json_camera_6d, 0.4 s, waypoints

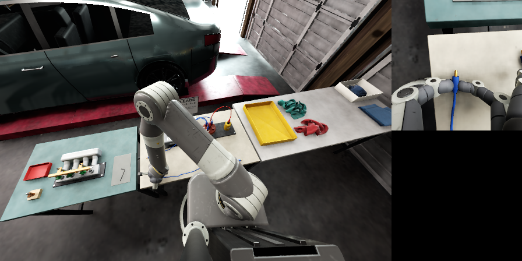R -276 317 887, -33 48 82, -8 -88 48, 7, tips 0 -18 156, 30 122 160, 0 12 157, -30 127 155. Base. Camera 1653, 0 -54 -84
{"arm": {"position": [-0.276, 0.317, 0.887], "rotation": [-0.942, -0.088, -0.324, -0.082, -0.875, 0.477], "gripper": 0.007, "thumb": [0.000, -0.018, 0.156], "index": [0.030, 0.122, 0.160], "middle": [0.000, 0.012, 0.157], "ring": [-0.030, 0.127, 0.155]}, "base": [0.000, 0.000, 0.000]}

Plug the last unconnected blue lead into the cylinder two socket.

{"arm": {"position": [-0.276, 0.317, 0.886], "rotation": [-0.943, -0.087, -0.320, -0.082, -0.874, 0.479], "gripper": 0.000, "thumb": [0.000, -0.005, 0.149], "index": [0.030, 0.126, 0.156], "middle": [0.000, -0.006, 0.147], "ring": [-0.030, 0.126, 0.156]}, "base": [0.000, 0.000, 0.001]}
